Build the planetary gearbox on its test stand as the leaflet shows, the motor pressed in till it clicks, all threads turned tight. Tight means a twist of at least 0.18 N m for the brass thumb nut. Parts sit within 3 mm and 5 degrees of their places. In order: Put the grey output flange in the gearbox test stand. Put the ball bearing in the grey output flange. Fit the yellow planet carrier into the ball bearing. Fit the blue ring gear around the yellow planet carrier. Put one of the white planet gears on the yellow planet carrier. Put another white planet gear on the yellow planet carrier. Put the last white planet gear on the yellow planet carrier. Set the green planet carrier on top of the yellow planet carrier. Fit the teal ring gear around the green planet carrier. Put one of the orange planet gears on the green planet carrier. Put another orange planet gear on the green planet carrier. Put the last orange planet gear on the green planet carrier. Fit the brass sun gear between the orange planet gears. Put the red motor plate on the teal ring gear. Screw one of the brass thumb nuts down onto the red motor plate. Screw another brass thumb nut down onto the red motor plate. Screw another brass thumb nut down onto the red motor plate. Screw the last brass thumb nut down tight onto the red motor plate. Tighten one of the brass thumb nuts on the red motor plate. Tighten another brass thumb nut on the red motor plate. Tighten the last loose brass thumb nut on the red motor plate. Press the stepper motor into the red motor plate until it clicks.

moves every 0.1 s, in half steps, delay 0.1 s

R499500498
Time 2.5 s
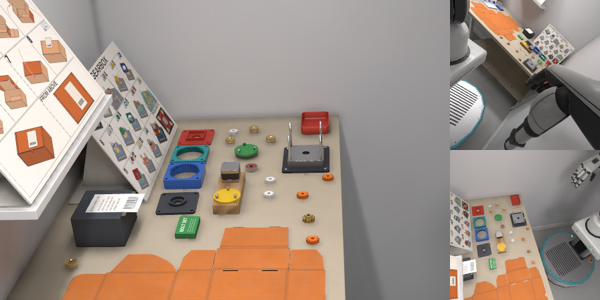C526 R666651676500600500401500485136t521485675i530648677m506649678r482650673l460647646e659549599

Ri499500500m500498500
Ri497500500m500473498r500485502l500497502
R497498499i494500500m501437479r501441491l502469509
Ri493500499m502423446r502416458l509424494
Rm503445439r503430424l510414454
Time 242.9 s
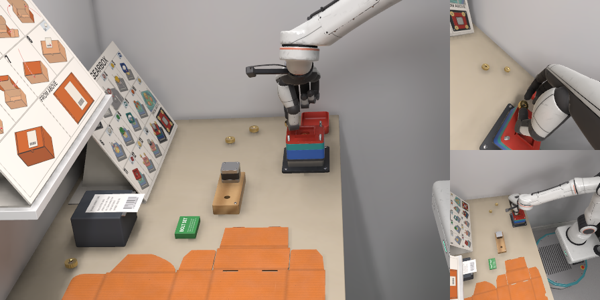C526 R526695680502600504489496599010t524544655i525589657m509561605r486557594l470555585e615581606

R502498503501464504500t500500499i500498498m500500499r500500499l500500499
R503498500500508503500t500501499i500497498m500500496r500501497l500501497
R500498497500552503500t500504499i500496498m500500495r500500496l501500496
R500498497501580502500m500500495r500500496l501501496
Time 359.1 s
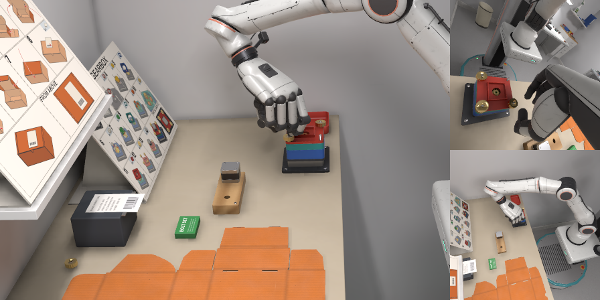C526 R518691655500600494578496437014t525542655i525592657m509562605r486557594l469556583e579603629

R455502444492412503500
R451500442491408502500
R452500443490408500500
R451500442490406500500
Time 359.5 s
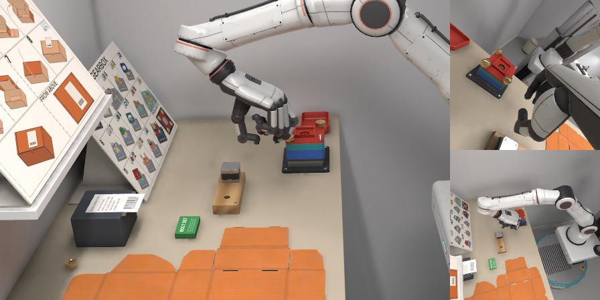C526 R508691643504599487600496499014t525542655i525592657m509562605r486557594l470555584e571606619

R448500441492408499500
R447498440492406496500
R450500440492408493500
R448500439492406493500
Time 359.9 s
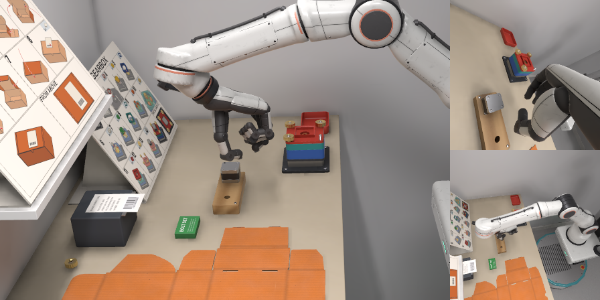C526 R498691630517598486576496565014t525542655i525592657m509562605r486557594l470555584e567607606

R450500440494408495500
R450498440495408494500
R449498436498406494500
R450498435500408493500
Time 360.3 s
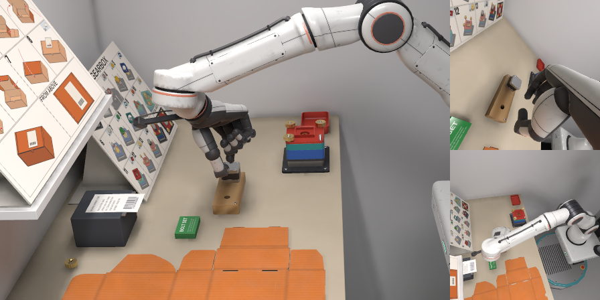C526 R487691617530595498515497599014t525542655i525592657m509562605r486557594l470555584e568606595

R452498433501408494500
R453498435501406494500
R456500435502406496500
R456500435505406496500
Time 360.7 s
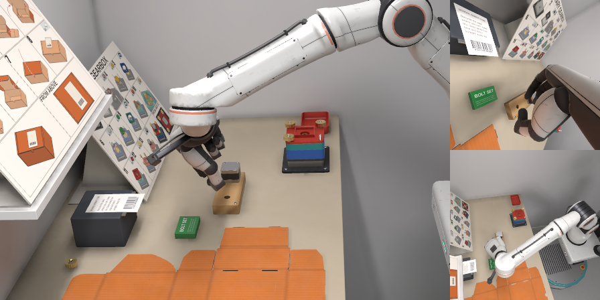C526 R477691604531592522447498585014t525542655i525592657m509562605r486557594l470555584e574601587

R459500436505408496500
R459500436506406498500
R462498441506408501500
R467498443504412502500
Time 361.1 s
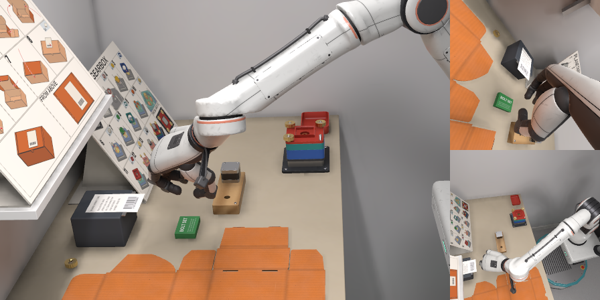C526 R466691592513588545405499530014t525542655i525592657m509562605r486557594l470555584e583595585

R464498449502424503500
R459500459500440503500
R442500466500458503500
R423500471498474504500
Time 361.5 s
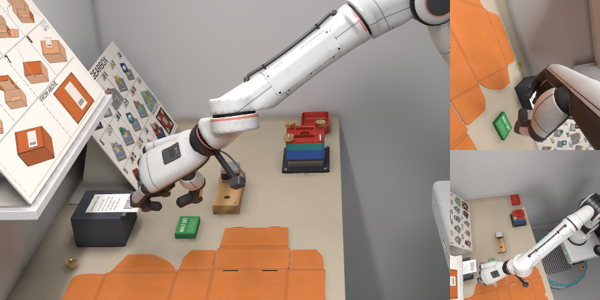C526 R456691581488586550403500478014t525542655i525592657m509562605r486557594l470555584e587592587

R404506472495486504500
R391514475
R390520478497500502500
R397524477
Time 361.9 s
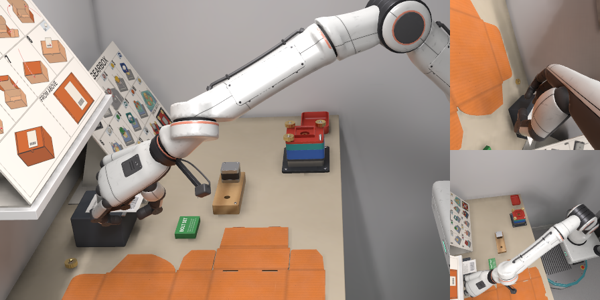C526 R434693574484586548405500469014t525542655i525592657m509562605r486557594l470555585e573603584

R410526480
R432528486
R451526492
R472520496
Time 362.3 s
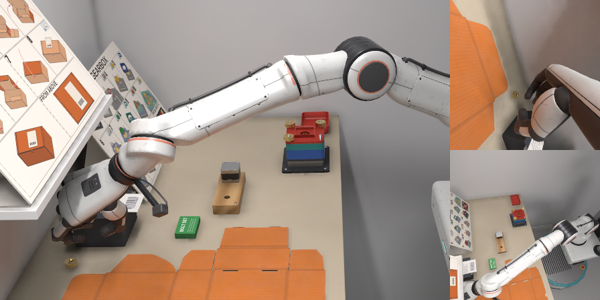C526 R417700570485586548405501469014t525542655i525592657m509562605r486557594l470555585e557623580

R487512500
R497504502
hold
hold
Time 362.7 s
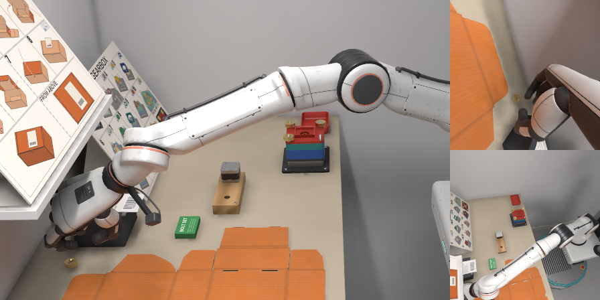C526 R414702570483586548405499469014t525542655i525592657m509562605r486557594l470555585e554628580

R501498502
hold
R500500503
R492504503498498501500
R485510504498494501500
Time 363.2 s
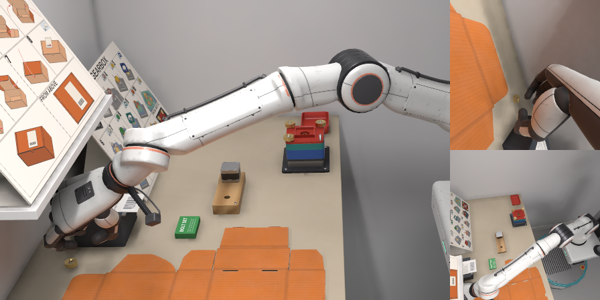C526 R413703570483586547405498469014t525542655i525592657m509562605r486557594l470555585e554628580

R478516504500492500500
R474520505500492500500
R472522506498490501500
R474520505500490503500
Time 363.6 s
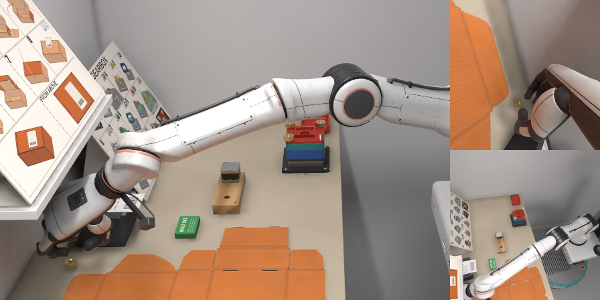C526 R408707570481587546407499463014t525542655i525592657m509562605r486557594l470555585e550636580

R481518504
R490518503498496501500
R495514504
R500512503
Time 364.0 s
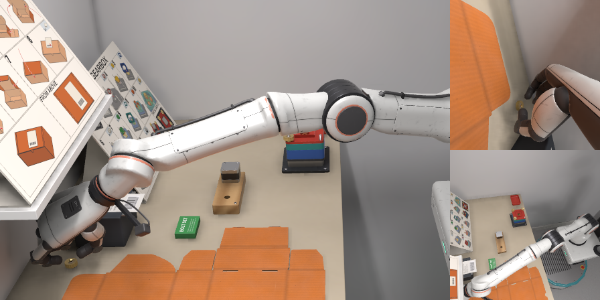C526 R404712570478587545409498459014t525542655i525592657m509562605r486557594l470555585e547644581

R501508502
R501504502
hold
hold
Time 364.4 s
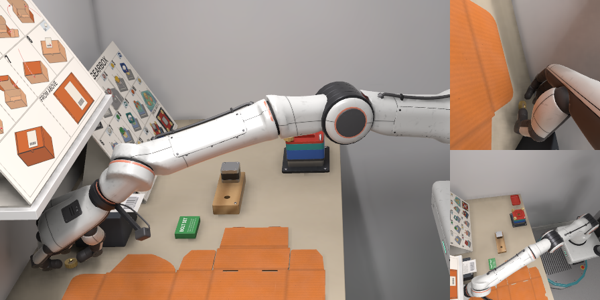C526 R403714570478587545409498459014t525542655i525592657m509562605r486557594l470555585e547645581

Rt499504500i500496500
Rt499505500i500495500
Rt500504500i501495500
Rt501503500i501494500
Rt500502500i500494500
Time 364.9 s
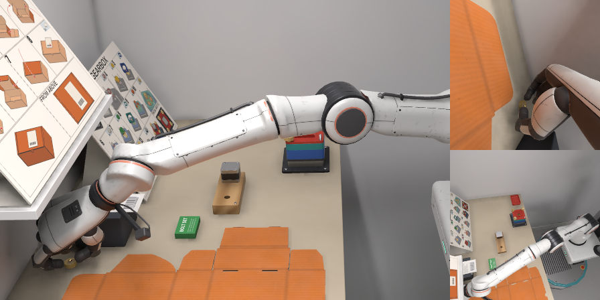C526 R403714571478587545409498459008t524546655i525588657m509562605r486557594l470555585e547645582

Rt500498500i500494500
Rt500500499i500498498r500500499
Rt501503498i501497497m500500497r500500497l500500498
Rt501506497i501496497m500500495r500500496l501500496
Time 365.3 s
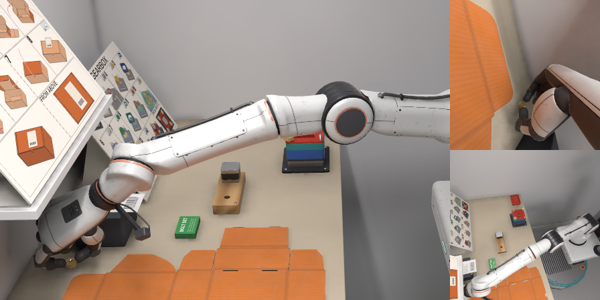C526 R403714570478587545409498459007t524545655i525583657m509562605r486557594l470555584e547645581

Rr500500496
Rt501507498i501494498m500500495r500500496l501501496
Rm500500496r500500496l501501496
Rt501505498i501495498m500500496r500500496
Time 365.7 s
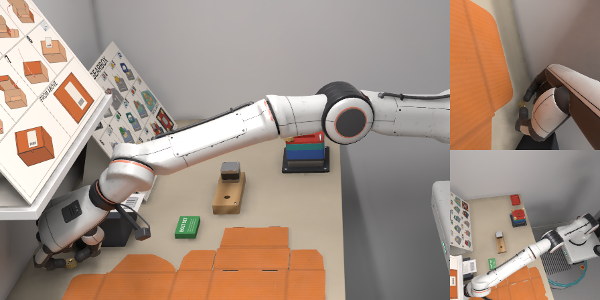C526 R403714571478587545409498459006t524545654i526584657m509562600r486557589l470556580e547645582

Rt500504499i500497499m500500496r499501496l500501497
Rt500503499m500500496
Rm500501498r499502498
hold
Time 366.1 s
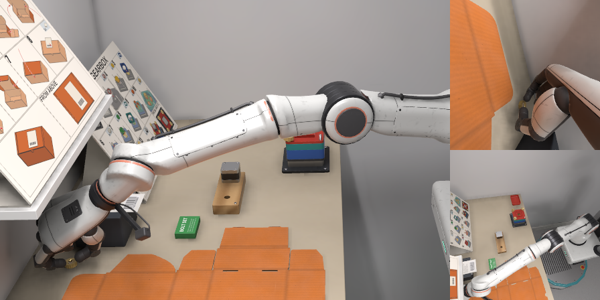C526 R403714570478587545409498459006t524545655i525584657m509562594r486557584l470557576e547645582

R505498504m500500501
hold
hold
hold
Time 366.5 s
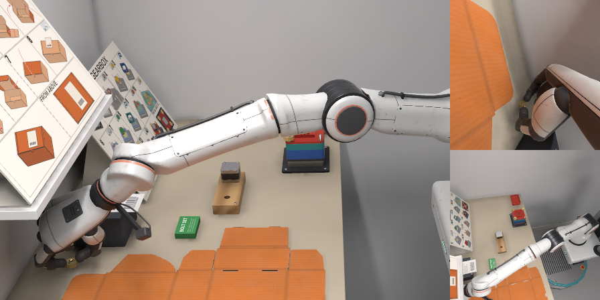C526 R404714571478587545409498459006t524545655i525584657m509562594r486558584l470558576e547644582

R502492503
R502486503
R506476501
R510470500
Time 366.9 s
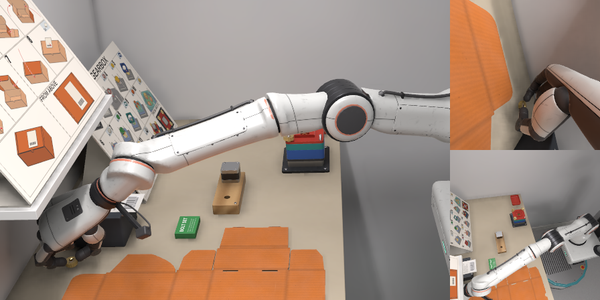C526 R404713571478587545409498459006t524545655i525584657m509562594r486558584l470558576e547644582

R520466500
R527464499
R532466499
R529472498t501504498
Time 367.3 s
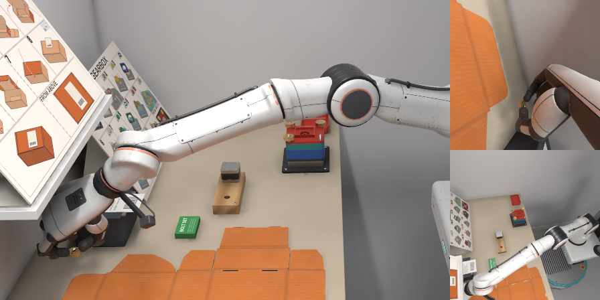C526 R407706571478587545409498459006t524545655i525584657m509562594r486558584l470558576e551635582

R520472500
R510464500
R510454503t501505498i501496498m500501498r500502498l500501499
R516446508502502499500t500504499
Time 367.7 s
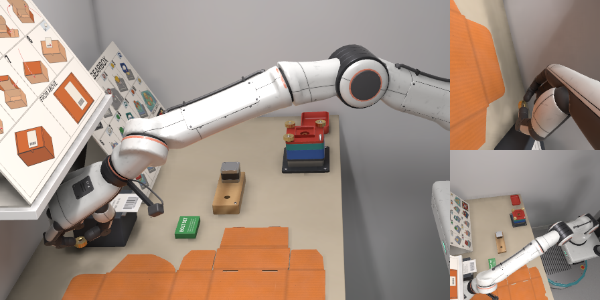C526 R411700570477587545409497459006t524546654i525584657m509562594r486558584l470557576e554627582

R530448520500506500500r500501499
R546458531499510498500
R566474548499514498500i500497498m500500501
R585488559502518499500
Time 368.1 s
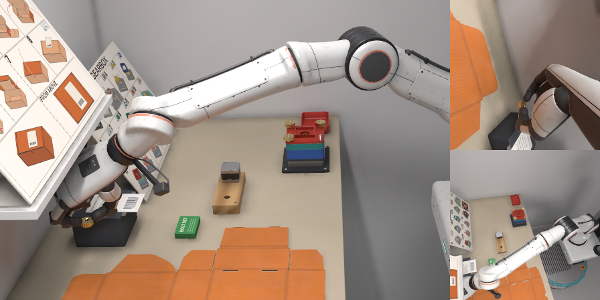C526 R417690574479587545407497463007t524546655i526584657m509563592r486560582l469558575e560617584

R599498568502522499500t501505498i501496498m500500499r500500499
R606498573500524497500i501495498m500500498r500501498l500500499
R608498576500524497500t501506497m500501497l500501498
R610500575502524496500i501494497r499501498
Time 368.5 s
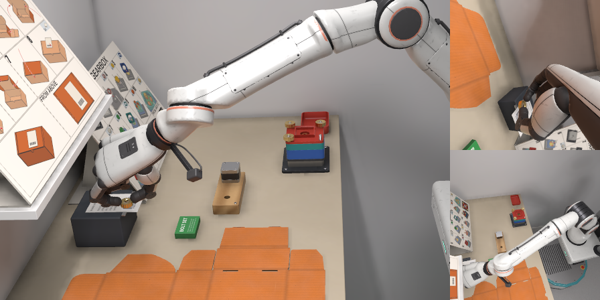C526 R437688588485587548403496476007t524546655i526584657m509563592r486560582l469558575e575600588

R611500577502524496500
R608500576502524496500m500500499
R609500578501524494500r500501499
R608500576501524494500
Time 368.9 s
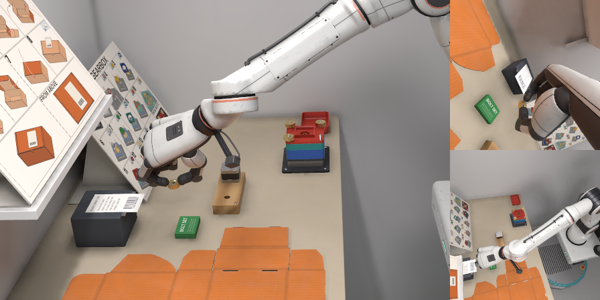C526 R461688604493587550400496493007t524546655i525584657m509564590r485561580l469559573e592589593

R608498576500526497500
R608500576500526497500
R608500576502524496500
R609500578502524496500
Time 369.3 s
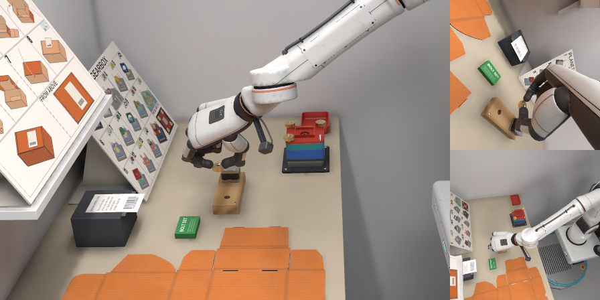C526 R484688620502587549401497510007t524546655i525584657m509564589r486561580l469560573e608582597

R608498576502524496500
R608498576502524496500
R608498576500526497500
R608500576500524497500
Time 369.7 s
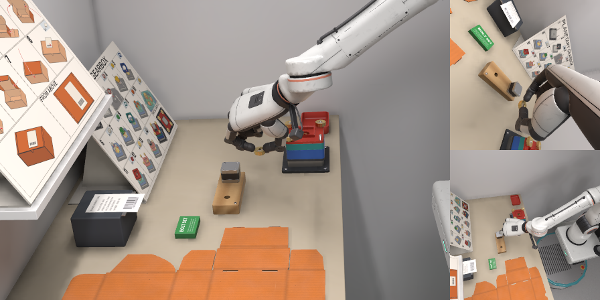C526 R508688637511587548404497526007t524546655i525584657m509564589r486561580l469560573e625579599

R604500574502524496500
R599498571502522496500
R585498559502518496500
R568500546500516497500
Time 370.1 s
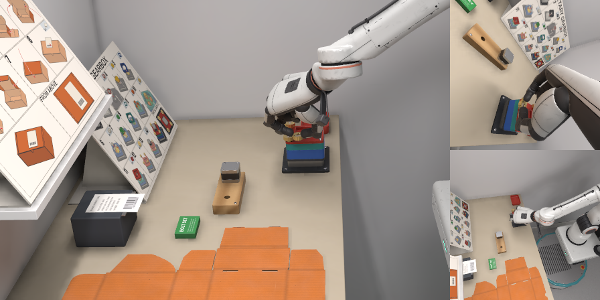C526 R531689652519587545409498542007t524546655i525584657m509564589r486561580l469560573e640580597

R544500532500512497500
R526502521503508498500
R511504512
R502506503l501500499
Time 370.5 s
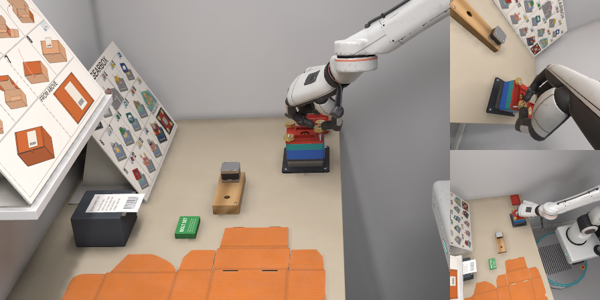C526 R542689660523587543413498550007t524546655i525584657m509564589r486561580l469560573e645580595

Rt500504498i500496498l501500500
Rt500503499i500497499m500499502r500499501l501499501
Rm500499504r500499503l501499503
Rm500499504r500499503l501499503
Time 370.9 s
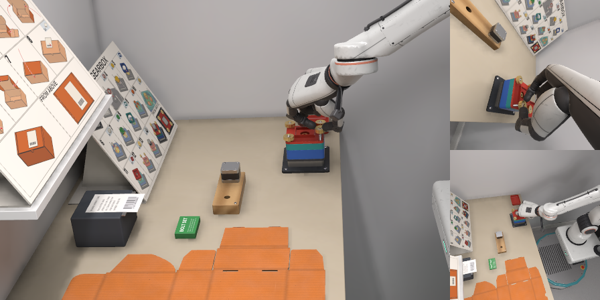C526 R542690660524587544413498550007t524546655i525584657m509564590r486561580l469559573e644580595

Rm500500503r500499503l501499502
hold
R500500500
R499500498
hold
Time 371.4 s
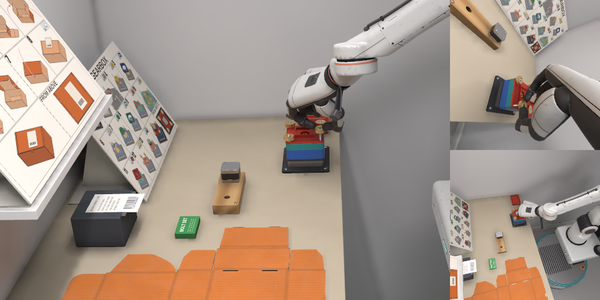C526 R542690660524586544413498550006t524546655i525584657m509563594r486559584l469558576e644580595

hold
hold
R501500502492500503500
R502502503488500504500
R501502502492500503500m500500501l500500501
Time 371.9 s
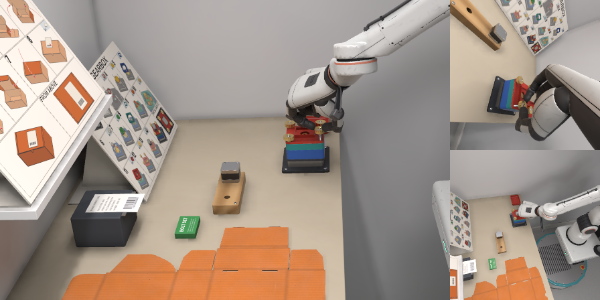C526 R542690660523588542413499550006t524546655i525584657m509563594r486559584l469558576e645580595

R500504500t500504498i501496498m500499500l501500500
R500506500i501497498m500500499r500500499
R500508500t500503499
Rm500500501
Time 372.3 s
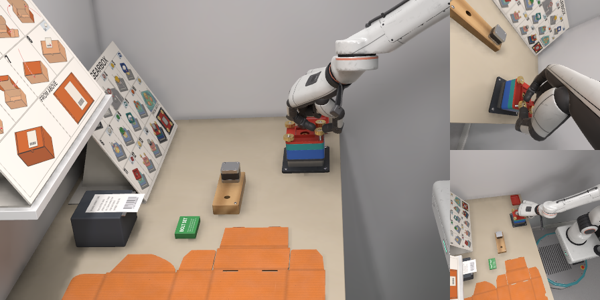C526 R542691660522589539413499550006t524546655i525584657m509562594r486559584l470558576e644580594

Rr500500501
Ri500497499l500500501
hold
hold
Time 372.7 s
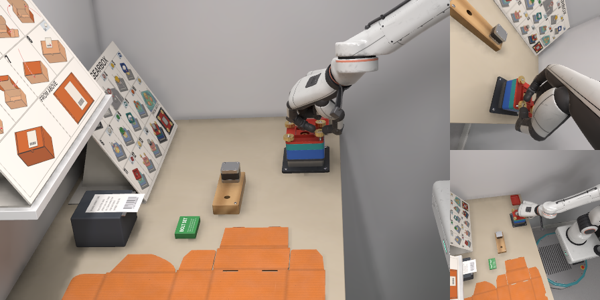C526 R542692660522589539413499550006t524546655i526584657m509562595r486559584l470558576e644580594

R501502502
R501504502
R500506500
R500506500t500502499i500498499
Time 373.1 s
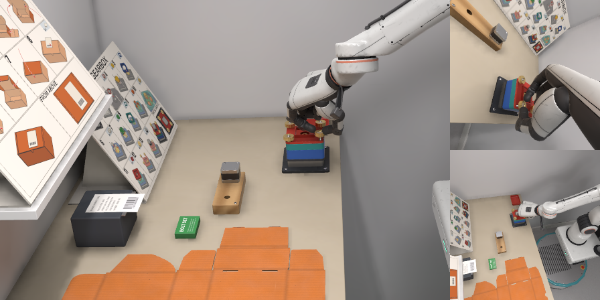C526 R542692660522589539413499550006t524546655i525584657m509562595r486559584l469558577e644580595

Rt500501500i500499500
Rt500499500i500501500
Ri500502500
Rt500498500i500503500
Rt500495500i499507500m500500503r500500503l500499502
